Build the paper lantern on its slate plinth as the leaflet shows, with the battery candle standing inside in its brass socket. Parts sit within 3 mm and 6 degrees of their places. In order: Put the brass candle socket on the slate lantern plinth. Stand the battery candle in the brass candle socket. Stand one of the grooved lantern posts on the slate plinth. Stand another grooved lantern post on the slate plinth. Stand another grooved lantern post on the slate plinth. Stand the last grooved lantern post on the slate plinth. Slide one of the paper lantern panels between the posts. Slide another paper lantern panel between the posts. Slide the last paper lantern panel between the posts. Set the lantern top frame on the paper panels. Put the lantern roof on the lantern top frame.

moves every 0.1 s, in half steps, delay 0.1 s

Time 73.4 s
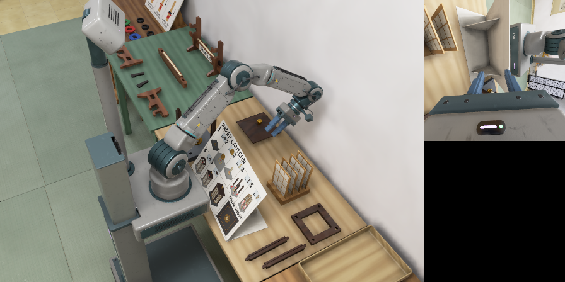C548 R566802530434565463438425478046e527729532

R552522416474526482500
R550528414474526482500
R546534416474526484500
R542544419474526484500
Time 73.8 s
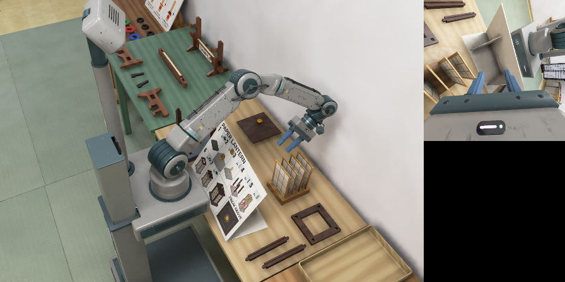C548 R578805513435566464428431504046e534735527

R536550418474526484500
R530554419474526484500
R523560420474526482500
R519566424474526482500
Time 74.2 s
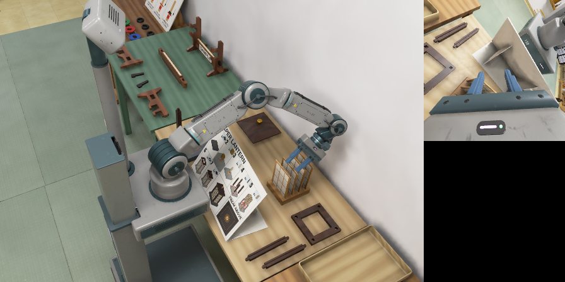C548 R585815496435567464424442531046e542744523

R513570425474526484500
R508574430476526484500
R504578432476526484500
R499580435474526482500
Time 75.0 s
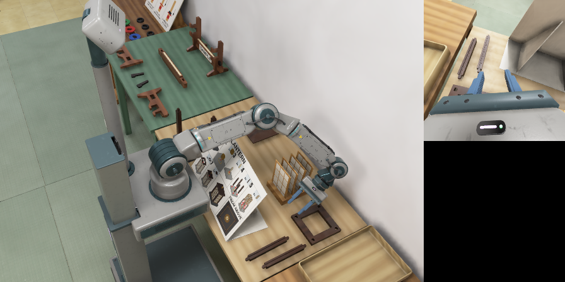C548 R588845467436568464436479574046e552764515

R498572445478524485500
R498558455484518488500
R499540467489512492500
R500520486493506495500
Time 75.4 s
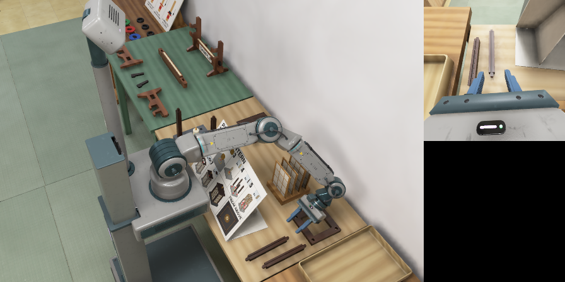C548 R588859455437569465448496586046e556775510

R499508496
hold
hold
R490516497502500500500
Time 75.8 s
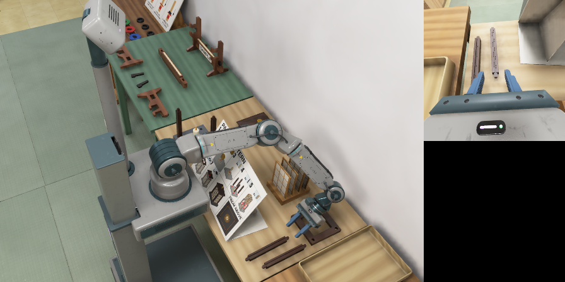C548 R587862453438569464451500587046e556777509

R479530491
R473540488
R475540488
R479538489
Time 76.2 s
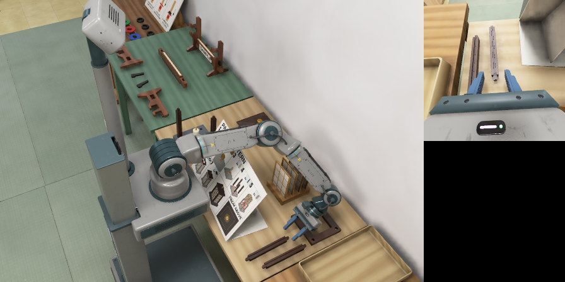C548 R584866452437570465451500587046e556779509

R483532490
R489522492
R492514497
hold
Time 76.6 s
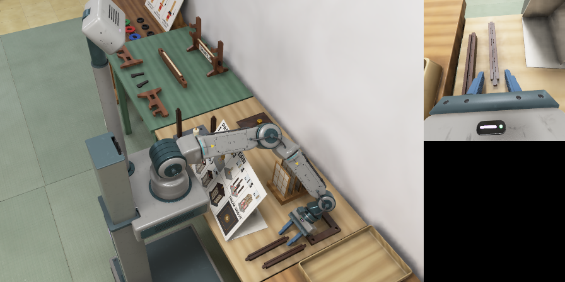C548 R580873450437570465451500587046e556782509

R500504500
hold
R500502500500500500460
R500502500500500500460
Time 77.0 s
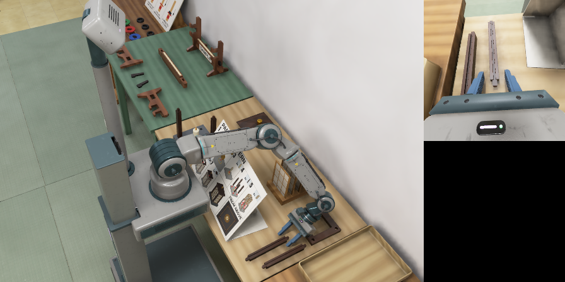C548 R580873450437570465451500587046e556782509

R500502500500500500472
hold
R500494500
R500478500
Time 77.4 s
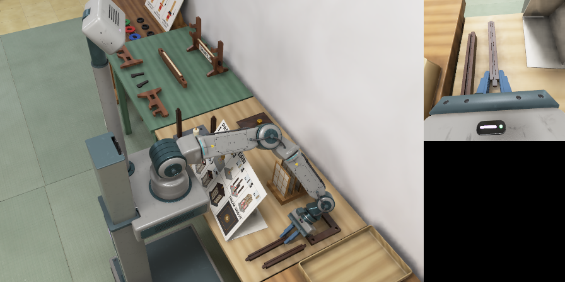C548 R580873450437570465451500587019e556782509

R500466500
R500466500
R500476500
R500488500500500502500
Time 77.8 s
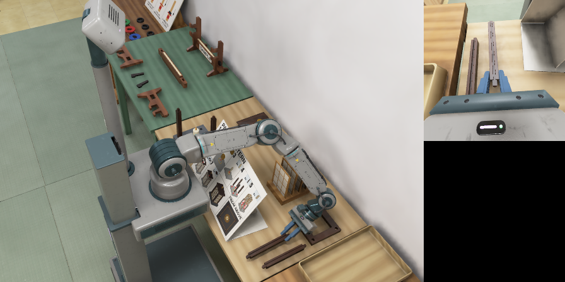C548 R580867450438570465451500587019e556778510

hold
hold
R500482500506494503500
R500456500511488506500e495462507
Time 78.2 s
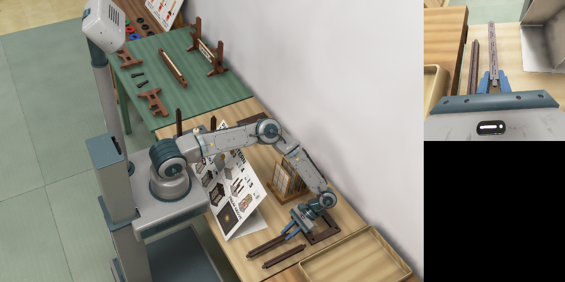C548 R580866449437569465450499587019e556777510

R500430500519482509500e491442509
R500414500522476513500e489432505
R500404500524474514500
R500402500524472514500
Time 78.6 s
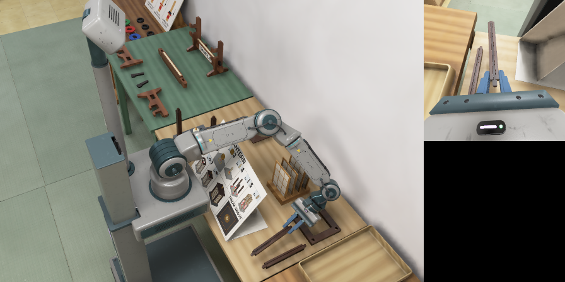C548 R580850450437570465439484577019e554766511

R498402500524472514500
R498402502524472516500
R495402503524472516500
R493402509524472514500
